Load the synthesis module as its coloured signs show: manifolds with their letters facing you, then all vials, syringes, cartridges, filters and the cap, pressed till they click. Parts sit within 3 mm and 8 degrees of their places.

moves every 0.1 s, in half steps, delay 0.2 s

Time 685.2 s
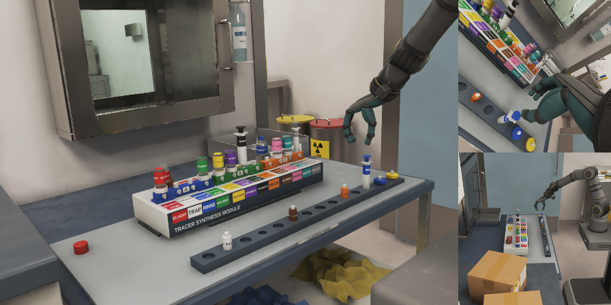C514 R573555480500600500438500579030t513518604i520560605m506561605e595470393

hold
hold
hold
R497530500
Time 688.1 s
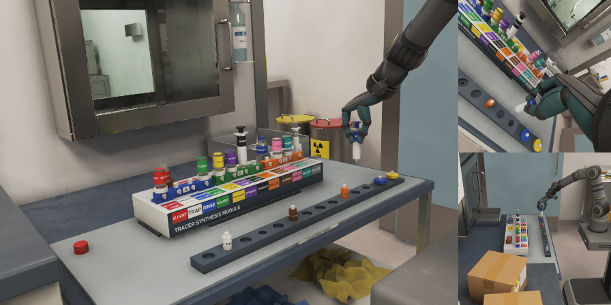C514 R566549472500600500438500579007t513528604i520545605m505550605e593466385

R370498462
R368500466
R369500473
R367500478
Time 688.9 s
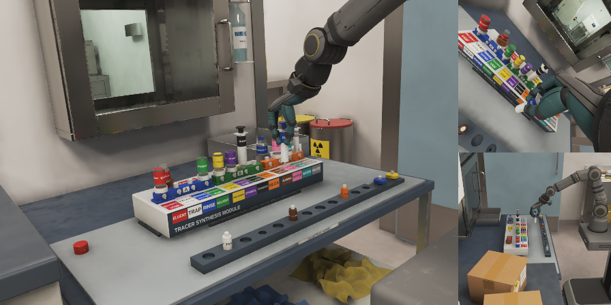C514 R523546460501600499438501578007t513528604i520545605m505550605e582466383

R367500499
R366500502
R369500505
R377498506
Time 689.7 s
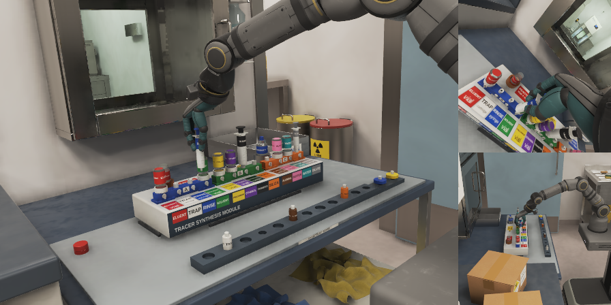C514 R478546459501600499438501579007t512528604i520544605m506551605e557481394

R497512503t502512496i498496498m499491496
R501508502
hold
hold
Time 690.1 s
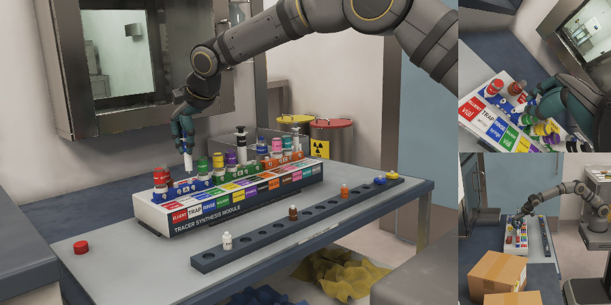C514 R473548459501600499438501579007t512528604i520544605m506551605e553485395

Rt501510497m500492496
Rt501508498i500497499m500493497
hold
R501500502
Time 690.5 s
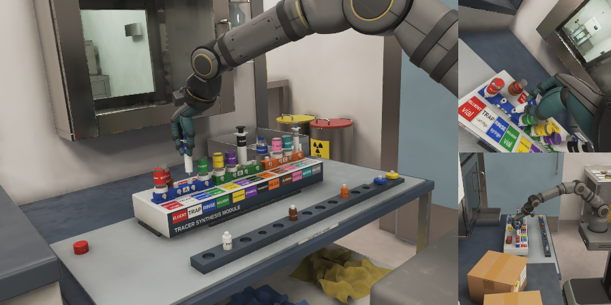C514 R473548459500600500438501579007t512528604i519545605m505550605e553485395

R500506503
R500512503
R500516503
R501518502
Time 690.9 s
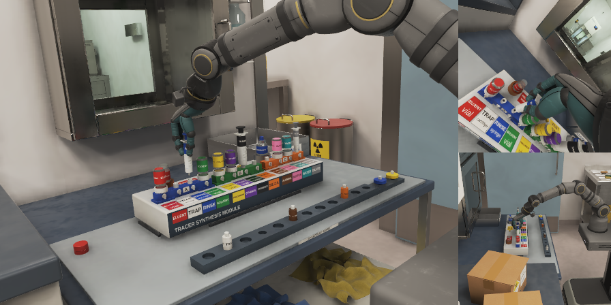C514 R473549460500600500438501579008t513527604i520545605m506550605e553485395

R500518500t501511497i499496499m499492497
R500518500
hold
hold
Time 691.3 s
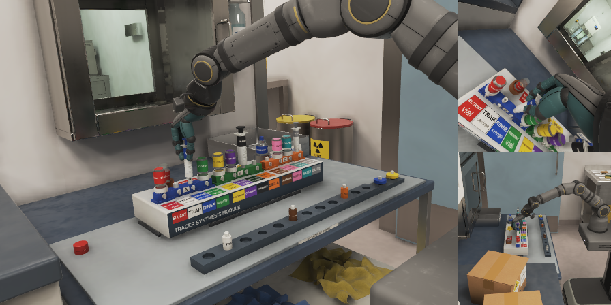C514 R473552460500600499438501579008t513527604i520545605m505550605e552486396

Rt501513496i499495498m500492496
Rt501514495m500491496
hold
Rt501517494i498494498m500490496
Rt502524490i497491496m499487493
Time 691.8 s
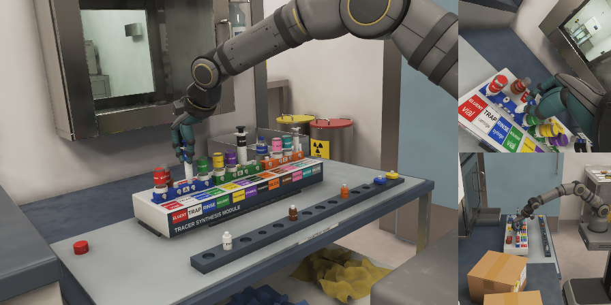C514 R473552460500600500438500579007t513528604i520544605m505550605e552486396

R501506502i497490496m499486493
R501510502t502525489i498490495
R501514502
R501520502500500500500
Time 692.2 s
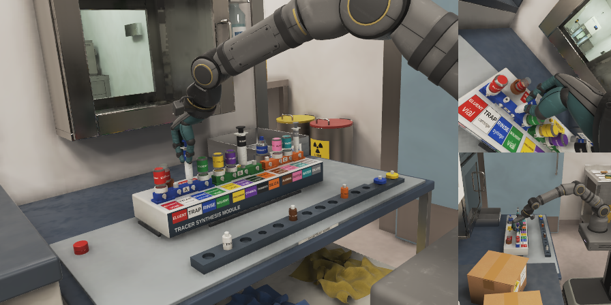C514 R473553460500600500438500579006t513528604i519544605m505550605e552486396

R501526502
R501530502
R501534502i498493497m498485493
Rt503525489i498492496m498487494
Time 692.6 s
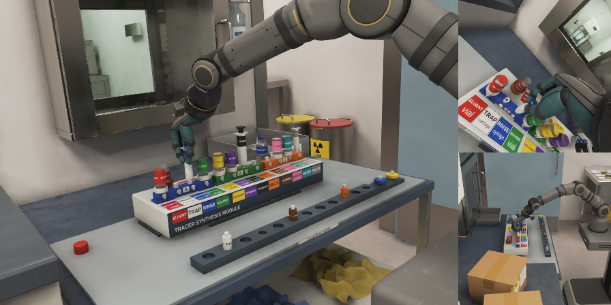C514 R472553460499600500438499579005t513529604i520542604m507550605e552486396

R503518503i498493497m497488495
Ri497490496
R510506502t502516492
hold
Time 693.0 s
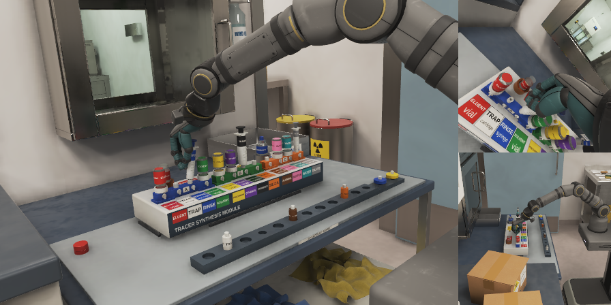C514 R471557460500600500438500578000t514538601i520542604m506544602e551487396

hold
R504502499t501506497i498496498m501498499
R502500499t499489502i500509500m501510502
R500498497t499477504i500519501m501519503
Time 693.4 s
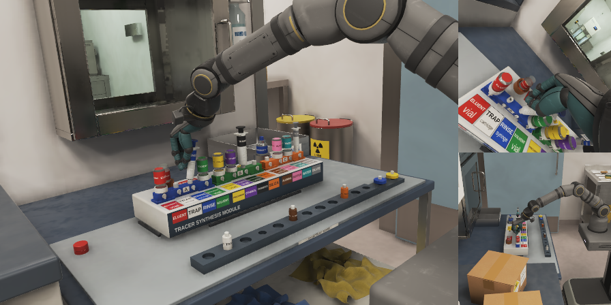C514 R472557460499600500438500578000t514540601i520542605m504544603e551487396

Rt498475503i501518500m501519502
R503496500t498478502i500513500m500511501
R504496502t499491500m500504500
R507496502t500498500
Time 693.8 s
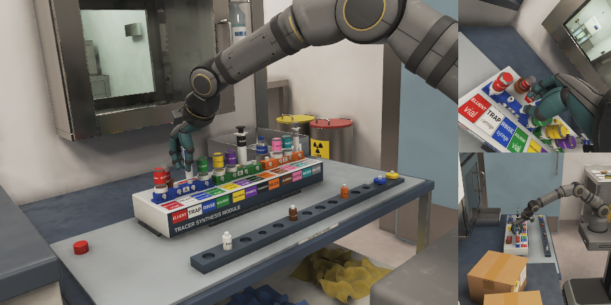C514 R472557459500600500438500579025t513522604i521558605m505560605e551488396

R507494502t500502500
R508490501
R508486501
R508484501
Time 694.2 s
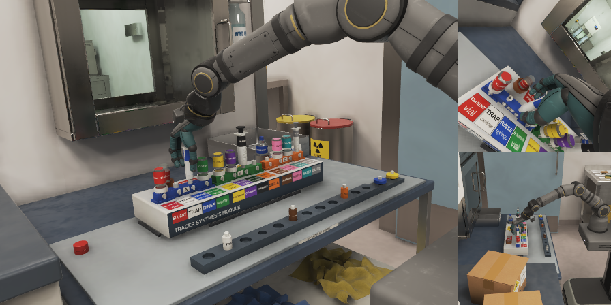C514 R472556459500600500438500579038t513514604i520564605m505564605e551487396

R507482502
R504486502
R504490502
hold
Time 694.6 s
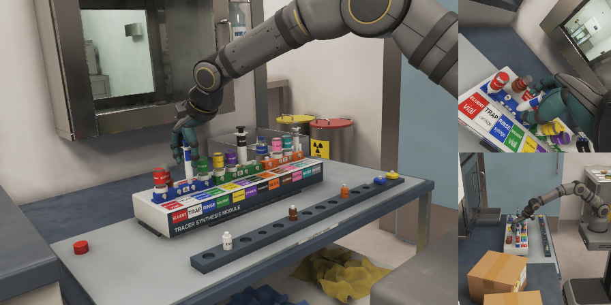C514 R473554459500600500438500579037t513515604i520564605m505564605e553486395

hold
hold
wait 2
R500490503t500499500i500501500m500501500
R498478504
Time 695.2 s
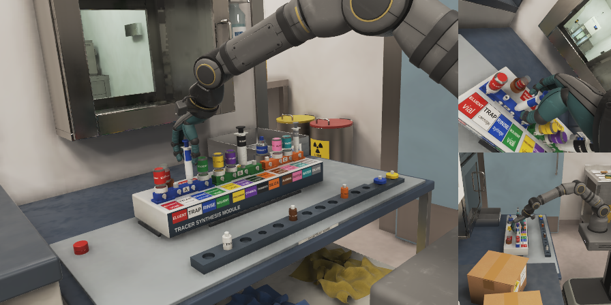C514 R474552459500600500438500579037t513515604i520564605m505564605e553485395

R498456504
R498438501t500499500
R500428500
R502432499t500503500i500498500m500497500
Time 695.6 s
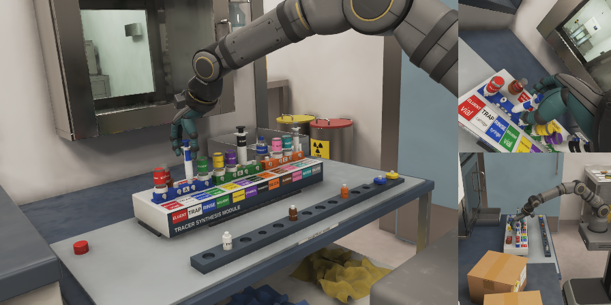C514 R473548460500600500438500579038t513514604i520565605m505565605e553485395

R503456500t500505500i500495500m500495500
Rt500505500m500495500
Rt500504500i500495500m500495500
R500502500t500504500i500496500m500495500
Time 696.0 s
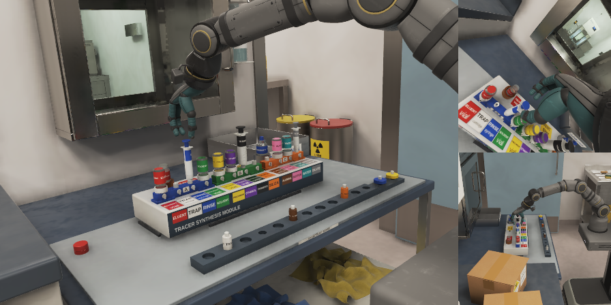C514 R473538460500600500438500579032t513517604i520561605m505561605e555483394

Rt500504500i500496500m500495500
Rt500504500i500496500m500495500
R501502502t500504500i500496500m500495500
Rt500504500i500495500m500495500
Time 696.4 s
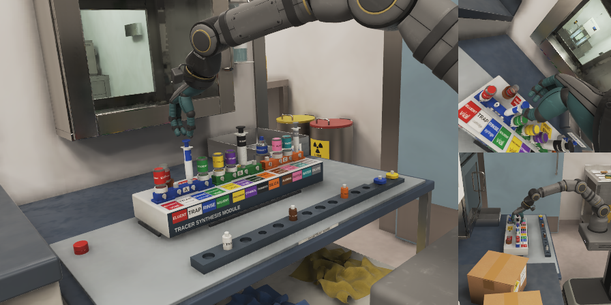C514 R473538460500600500438500579022t513521604i520556605m505555605e555483394

R501504502t500504500i500495500m500495500
Rt500505500i500495500m500496500
Rt500505500i500496500
R503502500t500505500
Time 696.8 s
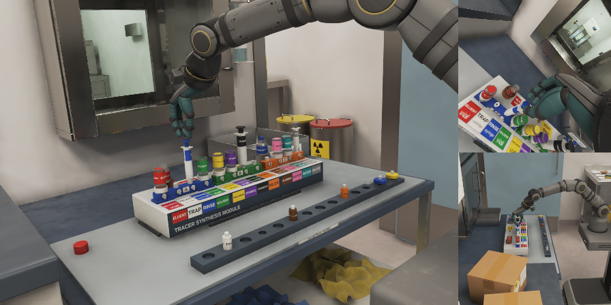C514 R473539460500600500438500579011t513526605i520551605m505549605e555483395

Rt500506498i499497499m500496498
Rt500502500i500499500m500499500
hold
hold
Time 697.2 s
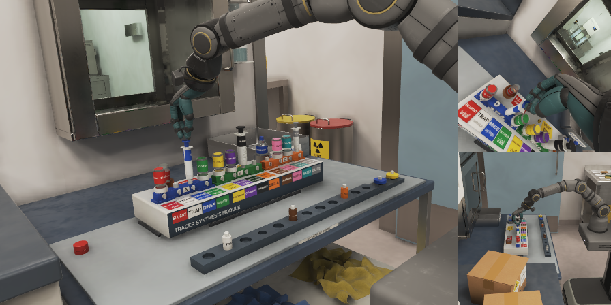C514 R474539460500600500438500579001t513532604i520547605m505546605e555483394

Rm500501500
hold
R501502502
R501506502
R501514502
R501520502
R501524502
